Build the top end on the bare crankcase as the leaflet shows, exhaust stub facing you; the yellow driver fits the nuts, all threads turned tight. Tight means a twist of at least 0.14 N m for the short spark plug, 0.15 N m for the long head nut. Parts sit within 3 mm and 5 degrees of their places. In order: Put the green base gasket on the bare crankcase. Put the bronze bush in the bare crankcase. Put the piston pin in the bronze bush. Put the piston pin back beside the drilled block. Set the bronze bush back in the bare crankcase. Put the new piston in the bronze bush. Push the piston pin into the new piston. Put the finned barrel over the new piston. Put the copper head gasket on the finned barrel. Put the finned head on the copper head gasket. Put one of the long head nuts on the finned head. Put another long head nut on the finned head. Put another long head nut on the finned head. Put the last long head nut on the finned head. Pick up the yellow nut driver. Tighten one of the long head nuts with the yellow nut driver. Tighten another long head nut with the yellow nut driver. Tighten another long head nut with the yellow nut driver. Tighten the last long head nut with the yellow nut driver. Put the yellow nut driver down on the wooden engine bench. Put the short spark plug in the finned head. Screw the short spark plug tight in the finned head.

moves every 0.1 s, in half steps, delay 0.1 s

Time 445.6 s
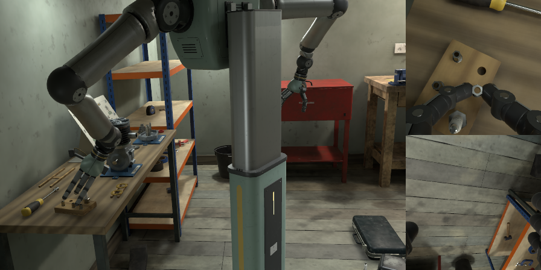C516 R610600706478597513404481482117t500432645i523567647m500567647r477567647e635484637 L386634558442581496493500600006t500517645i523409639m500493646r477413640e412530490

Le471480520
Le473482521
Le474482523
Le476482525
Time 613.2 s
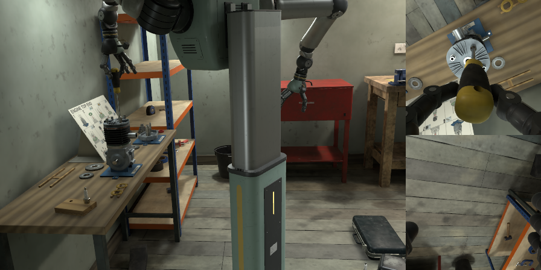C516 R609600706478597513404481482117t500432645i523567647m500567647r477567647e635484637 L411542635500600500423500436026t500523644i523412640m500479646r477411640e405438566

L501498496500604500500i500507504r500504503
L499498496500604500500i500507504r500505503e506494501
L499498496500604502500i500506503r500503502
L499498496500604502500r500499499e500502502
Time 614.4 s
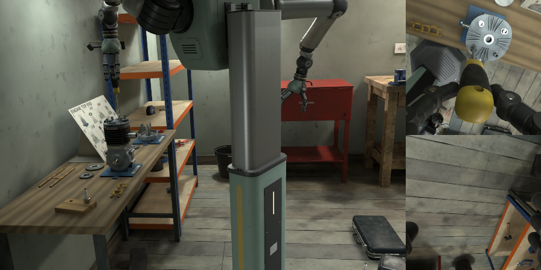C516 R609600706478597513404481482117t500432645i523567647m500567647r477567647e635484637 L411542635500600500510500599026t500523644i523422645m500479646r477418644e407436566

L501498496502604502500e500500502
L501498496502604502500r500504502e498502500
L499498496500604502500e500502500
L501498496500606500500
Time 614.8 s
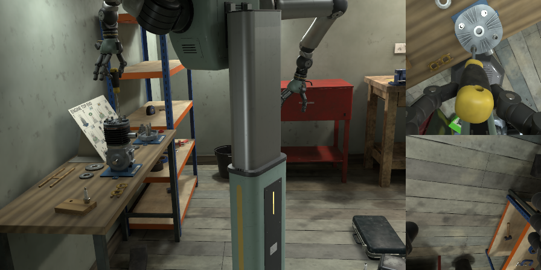C516 R609600706478597513404481482117t500432645i523567647m500567647r477567647e635484637 L411542635500600500578500563026t500523644i523422645m500479646r477420644e407436566

L501498496500604500500e502500502
L500498498500604500500
L500498498500604500500
L501498496500598502500
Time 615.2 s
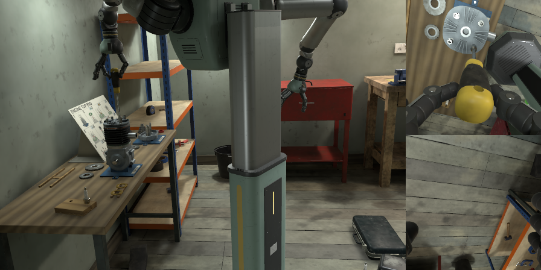C516 R609600706478597513404481482117t500432645i523567647m500567647r477567647e635484637 L411542635500600500599500489026t500523644i523422645m500479646r477422645e408434567

L503498497500590502500e532468511
L501498496500564500500e542462513
L499498496500530500500
hold
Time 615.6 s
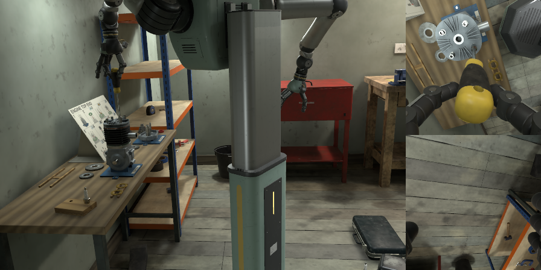C516 R610600706478597513404480482117t500432645i523567647m500567647r477567647e635484637 L411542635500600500584500445026t500523644i523422645m500479646r477422645e415428569

Lt500486495i500501500m500521492r500501500
Lt500491497i500502501m500514496
Li500501500
Lt500493498m500510497
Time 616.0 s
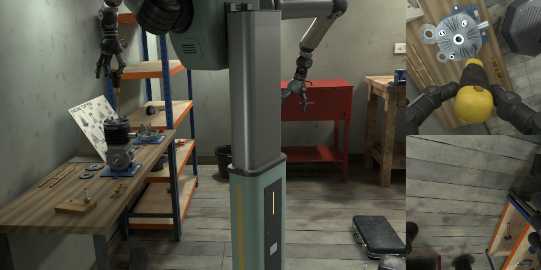C516 R609600706478597513404481482117t500432645i523567647m500567647r477567647e635484637 L411542635500600500584500445027t500523645i523423645m500478646r477423645e415428568

Lt500498499m500503499
L502498498502498498500t500501500i500499500m500501500
Lm500500499
L499500496500498500500
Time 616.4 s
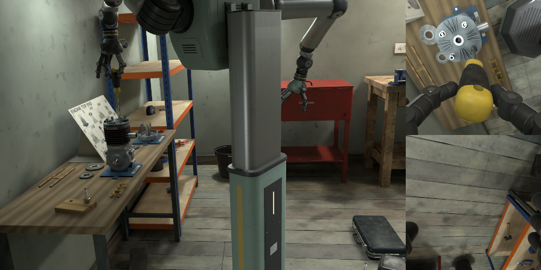C516 R610600706478597513404480482117t500432645i523567647m500567647r477567647e635484637 L411542635500600501584500446030t500525645i523422645m500477647r477423645e414429568

L499500496500496500500t500501500m500499500
L501498496500490500500t500503500m500497500
L501498496500478500500t500508500i500491495m500493500r500490495
L501500496500464500500i500486492r500486493
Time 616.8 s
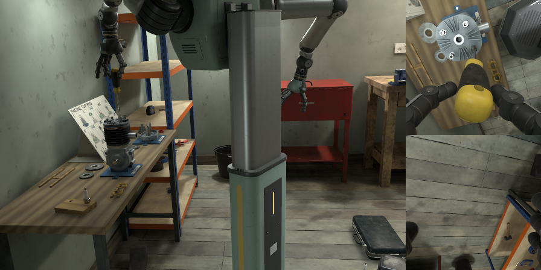C516 R610600706478597513404481482117t500432645i523567647m500567647r477567647e635484637 L411542635500600500589500454036t500528645i523421645m500474646r477421645e414429568

L499500496500442500500t500505500i500484490m500496500r500486492
L499498496500422498500t500502500i500484489r500487491
L501498496500408498500i500488491r500487491e469532493
L501500496500400500500i500492494
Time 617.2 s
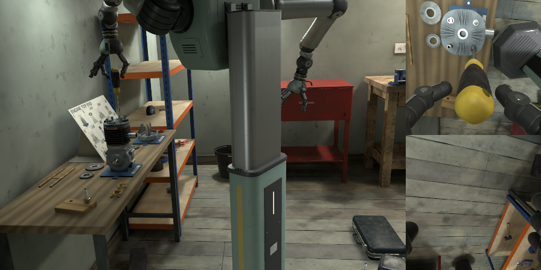C516 R609600706478597513404481482117t500432645i523567647m500567647r477567647e635484637 L411542635500600500600500507045t500532645i523402632m500470646r477404634e409433566

L499498496500396500500i500496497r500494495
L500498498500394498500
L501500496500394498500
L501500496500394500500r500499499
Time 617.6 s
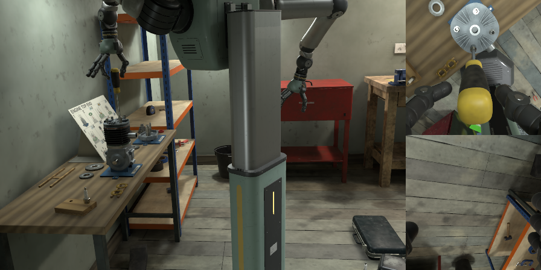C516 R610600706478597513404481482117t500432645i523567647m500567647r477567647e635484637 L411542635501600500565499576045t500532645i523398629m500470646r477398630e404439565

L499498496500394500500
L499498496500394498500e489516502
L501498496500396498500
L501498496500396500500e493514503
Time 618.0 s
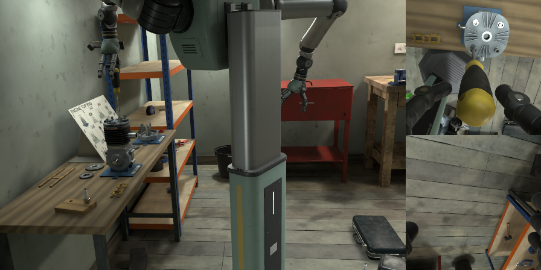C516 R609600706478597513404481482117t500432645i523567647m500567647r477567647e635484637 L411542635501600501491500600045t500532645i523398629m500470646r477398629e401443564

L501500496500394500500e495512503
L500500498500394498500
L500498498500394498500
L499498496500394500500e493516503
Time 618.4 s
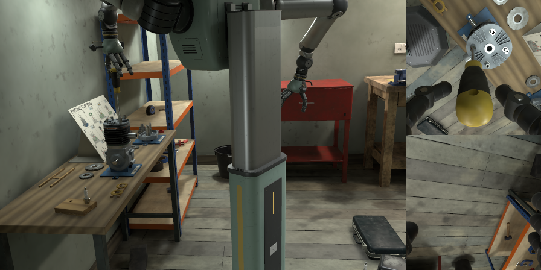C516 R610600706478597513404481482117t500432645i523567647m500567647r477567647e635484637 L411542635500600501422500563045t500532645i523398629m500470646r477398629e399447564

L499500496500394500500e499504504
L501498496500396498500e505492503
L503498497500394498500e503494503
L501498496500404498500
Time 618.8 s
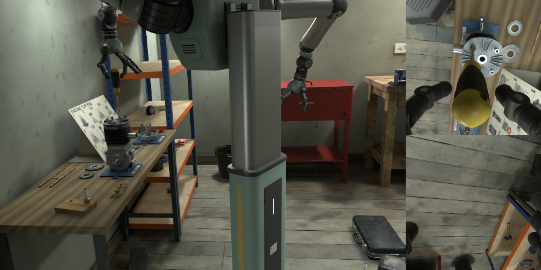C516 R610600706478597513404481482117t500432645i523567647m500567647r477567647e635484637 L411542635500600500401500488045t500532645i523398629m500470646r477398629e399447564

L499500496500444500500
L499500496500482500500
hold
hold
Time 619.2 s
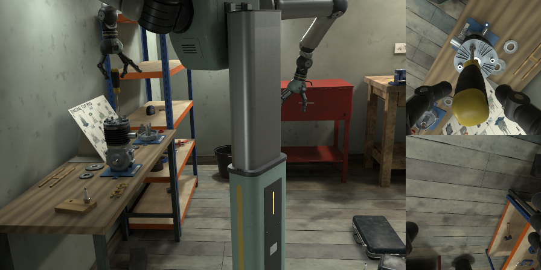C516 R609600706478597513404481482117t500432645i523567647m500567647r477567647e635484637 L411542635500600500407500463045t500532645i523398629m500470646r477398629e398449564

L503498497t500498500m500501500
L502496498t500495500m500504500
L500496498500502500500
Lt500495500m500504500
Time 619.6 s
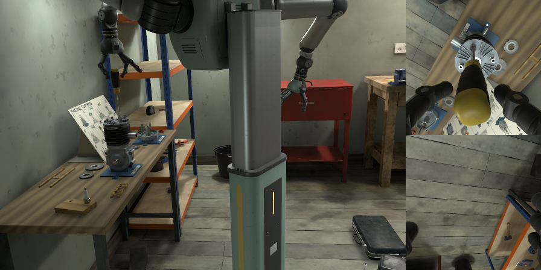C516 R610600706478597513404481482117t500432645i523567647m500567647r477567647e635484637 L411542635500600500407500464039t500529645i523398629m500473646r477398629e398448565

L501500496500504500500t500495500m500504500
L501500496500510500500t500495500m500504500
L501498496500522500500t500495500m500504500
L501498496500536500500t500495500m500504500
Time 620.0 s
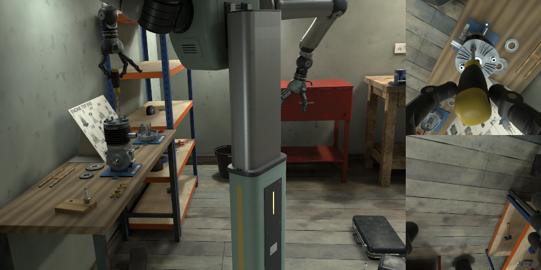C516 R609600706478597513404481482117t500432645i523567647m500567647r477567647e635484637 L411542635500600500404500473030t500524645i523398629m500476646r477398629e399448565

L500498498500562500500t500497499m500504499e510484502
L500498498502588500500t500490496i500504503m500517494r500504503
L501500496502598502500t500483493i500506505m500528488r500506505
L501498496500602502500t500480492i500506505m500530486r500506505e516478503
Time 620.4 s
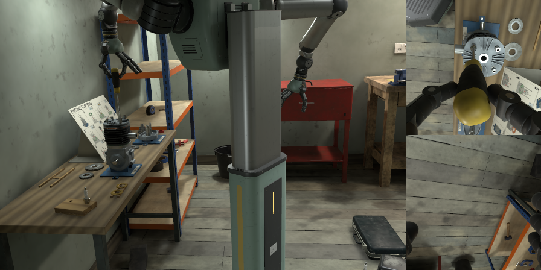C516 R609600706478597513404481482117t500432645i523567647m500567647r477567647e635484637 L411542635500600500405500531026t500522644i523401632m500479646r477401631e400445565

L500498498500602500500t500480492i500506505m500530487r500506505
L500498498502602500500i500506505r500506505
L501498496502602502500i500507505r500507505e516476503
L499498496500602502500t500480492i500507504r500507504
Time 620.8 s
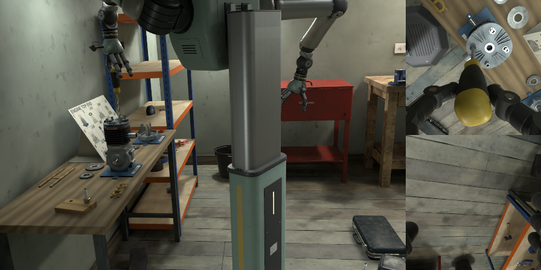C516 R609600706478597513404481482117t500432645i523567647m500567647r477567647e635484637 L411542635500600500453500588025t500522644i523408638m500479646r477408637e404440565

L501498496500602502500r500507504
L500498498500602500500i500505503r500507504e520478504
L501498496500602500500i500507504r500507504e512488503
L501498496502600500500i500507504r500507504
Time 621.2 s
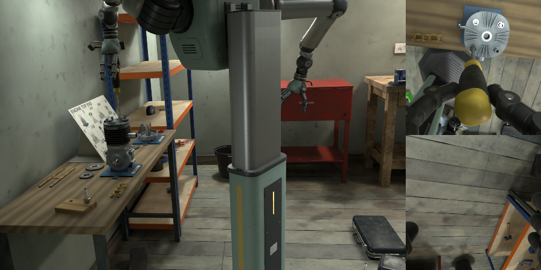C516 R610600706478597513404481482117t500432645i523567647m500567647r477567647e635484637 L411542635500600500527500596025t500522644i523415642m500479646r477416642e407436566

L501498496502602500500e502496500
L501498496502602502500r500504502e498504502
L501498496500602502500
L501498496500602500500e500502502
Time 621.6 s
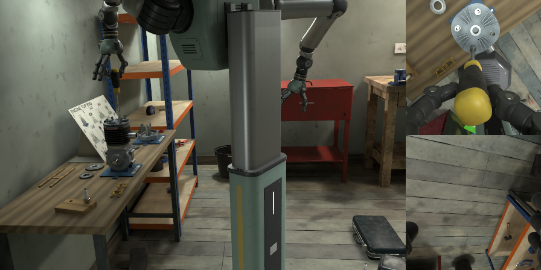C516 R609600706478597513404481482117t500432645i523567647m500567647r477567647e635484637 L411542635500600500586500551025t500522644i523420644m500479646r477421645e408436566

L501498496500604500500
L501498496500598500500
L501498496502574500500
L501498496500468500500
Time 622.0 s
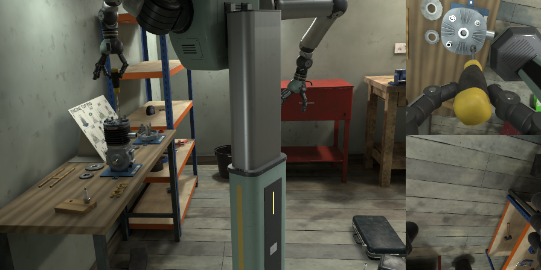C516 R610600706478597513404481482117t500432645i523567647m500567647r477567647e635484637 L411542635500600500599500487025t500522644i523420644m500479646r477422645e409434566

hold
hold
hold
hold
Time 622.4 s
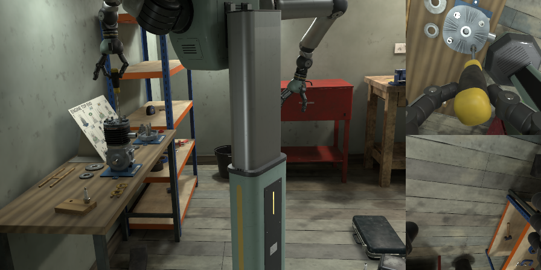C516 R609600706478597513404481482117t500432645i523567647m500567647r477567647e635484637 L411542635500600500599500512025t500522644i523420644m500479646r477422645e407436566

L501498496502518500500
L501498496502532500500
L499498496500536500500
L499498496500538500500
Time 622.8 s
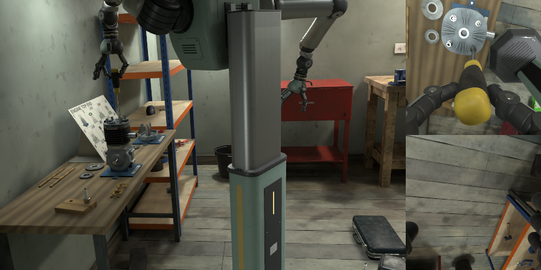C516 R610600706478597513404481482117t500432645i523567647m500567647r477567647e635484637 L411542635500600500600500493025t500522644i523420644m500479646r477422645e408435566

L501498496500538500500
L501498496500498500500
hold
hold
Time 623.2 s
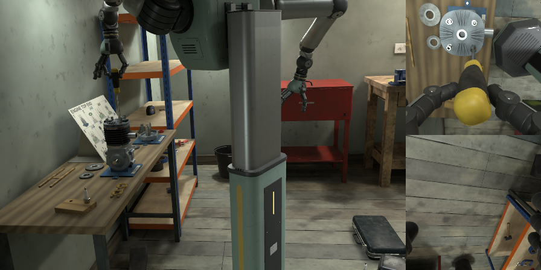C516 R609600706478597513404481482117t500432645i523567647m500567647r477567647e635484637 L411542635500600500599500488025t500522644i523420644m500479646r477422645e408435566

hold
hold
L501498496500494500500
L501498496500484500500t500476489i500501500m500536481
L499496496500474500500t500475488m500537480
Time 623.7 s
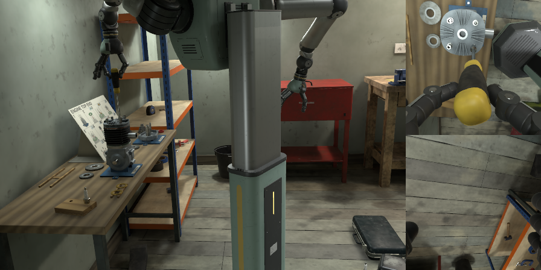C516 R610600706478597513404481482117t500432645i523567647m500567647r477567647e635484637 L411542635500600500600500491025t500522644i523420644m500479646r477422645e408435566

L499490496500470500500t500474488i500502500m500538480
L495476495502480498500
L493462496
L487466495500500500500
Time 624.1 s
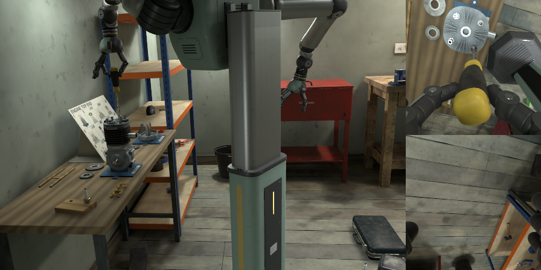C516 R609600706478597513404481482117t500432645i523567647m500567647r477567647e635484637 L411539635500600501600500508024t500521644i523422645m500479646r477422645e408434564

L485482493
L489494493
L495496497
hold
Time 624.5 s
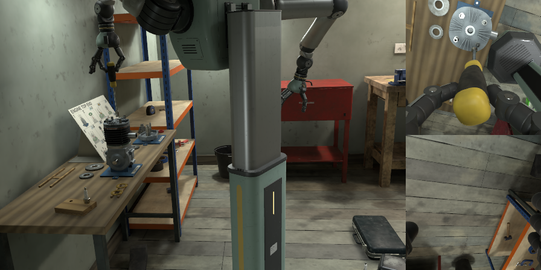C516 R610600706478597513404481482117t500432645i523567647m500567647r477567647e635484637 L408535635500600500600500508024t500521644i523422645m500479646r477422645e408433563

hold
L502496498500478500500
L504494501500450500500
L503496503500422500500
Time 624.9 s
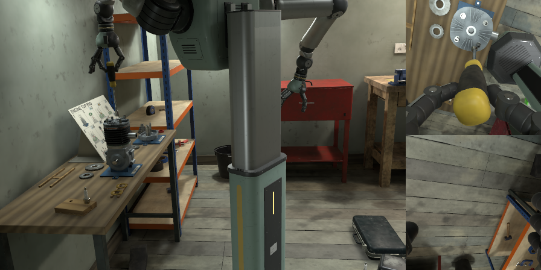C516 R609600706478597513404481482117t500432645i523567647m500567647r477567647e635484637 L408535635500600500598500519024t500521644i523422645m500479646r477422645e408434564

L503496505500400498500
L505496505500390498500e488518508
L505498505500386498500
L505498505500388500500
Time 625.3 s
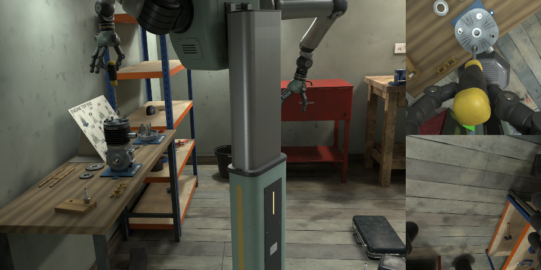C516 R609600706478597513404481482117t500432645i523567647m500567647r477567647e635484637 L409534637500600500559500581024t500521644i523422645m500479646r477422645e405438565

L507498506500386500500
L507498506500386500500e492520510
L505498505500388498500e502506511
L505498505500388498500e506502512
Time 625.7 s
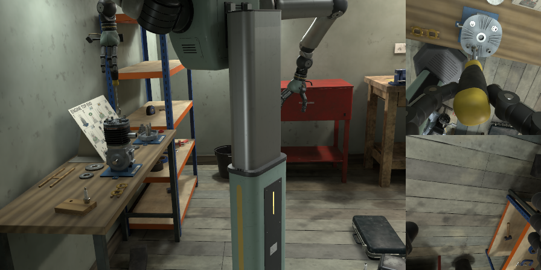C516 R609600706478597513404481482117t500432645i523567647m500567647r477567647e635484637 L410535639500600500477500597024t500521644i523422645m500479646r477422645e403442567

L505498505500388500500e504504511
L507498506500388500500e506500512
L507498506500386498500e506498512
L505498505500386498500e506498512
